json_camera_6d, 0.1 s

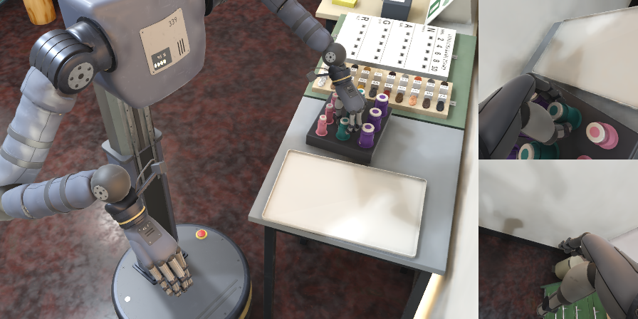R -148 221 1116, 3 69 72, 74 47 -48, 96, tips 15 -12 123, 21 106 124, 4 106 125, -13 107 122, -28 104 102. L 328 -104 1677, -1 72 69, -57 -57 59, 32, tips 16 -20 125, 24 -67 126, 6 -67 125, -10 -43 56, -22 -42 51. Base. Camera 1234, -3 -69 -72
{"right": {"position": [-0.148, 0.221, 1.116], "rotation": [0.668, -0.548, 0.503, 0.743, 0.468, -0.478], "gripper": 0.096, "thumb": [0.015, -0.012, 0.123], "index": [0.021, 0.106, 0.124], "middle": [0.004, 0.106, 0.125], "ring": [-0.013, 0.107, 0.122], "little": [-0.028, 0.104, 0.102]}, "left": {"position": [0.328, -0.104, 1.677], "rotation": [-0.824, 0.389, -0.411, -0.566, -0.573, 0.592], "gripper": 0.032, "thumb": [0.016, -0.020, 0.125], "index": [0.024, -0.067, 0.126], "middle": [0.006, -0.067, 0.125], "ring": [-0.010, -0.043, 0.056], "little": [-0.022, -0.042, 0.051]}, "base": [0.000, 0.000, 0.000]}

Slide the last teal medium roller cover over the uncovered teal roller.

{"right": {"position": [-0.148, 0.221, 1.116], "rotation": [0.668, -0.548, 0.503, 0.743, 0.467, -0.479], "gripper": 0.096, "thumb": [0.015, -0.012, 0.123], "index": [0.021, 0.106, 0.124], "middle": [0.004, 0.106, 0.125], "ring": [-0.013, 0.107, 0.122], "little": [-0.028, 0.104, 0.102]}, "left": {"position": [0.327, -0.107, 1.675], "rotation": [-0.824, 0.391, -0.411, -0.567, -0.572, 0.592], "gripper": 0.039, "thumb": [0.016, -0.016, 0.124], "index": [0.024, -0.073, 0.125], "middle": [0.007, -0.072, 0.124], "ring": [-0.011, -0.043, 0.056], "little": [-0.021, -0.041, 0.052]}, "base": [0.000, 0.000, 0.000]}
